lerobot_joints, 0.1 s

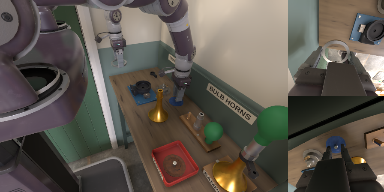R joints -25 79 9 55 0 36 35, 521 25 36, 1 0 -100, -17 -99 0, 32. L joints 26 31 33 117 -7 -2 -19, 308 307 135, 1 0 -100, -2 -100 0, 87. Torso joints 853. Base. Camera 168 -416 474, 29 72 -63, 93 -37 0
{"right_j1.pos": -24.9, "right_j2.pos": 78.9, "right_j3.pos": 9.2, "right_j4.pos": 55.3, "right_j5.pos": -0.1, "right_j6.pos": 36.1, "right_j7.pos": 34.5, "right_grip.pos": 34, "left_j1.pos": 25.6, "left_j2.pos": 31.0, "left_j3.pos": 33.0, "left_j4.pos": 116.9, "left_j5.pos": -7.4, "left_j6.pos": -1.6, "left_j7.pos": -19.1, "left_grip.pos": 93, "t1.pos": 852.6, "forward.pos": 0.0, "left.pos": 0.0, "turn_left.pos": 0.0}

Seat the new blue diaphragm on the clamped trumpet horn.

{"right_j1.pos": -24.9, "right_j2.pos": 82.3, "right_j3.pos": 8.7, "right_j4.pos": 52.5, "right_j5.pos": -0.1, "right_j6.pos": 35.8, "right_j7.pos": 34.6, "right_grip.pos": 34, "left_j1.pos": 25.6, "left_j2.pos": 31.0, "left_j3.pos": 33.0, "left_j4.pos": 116.9, "left_j5.pos": -7.4, "left_j6.pos": -1.6, "left_j7.pos": -19.1, "left_grip.pos": 81, "t1.pos": 852.7, "forward.pos": 0.0, "left.pos": 0.0, "turn_left.pos": 0.0}
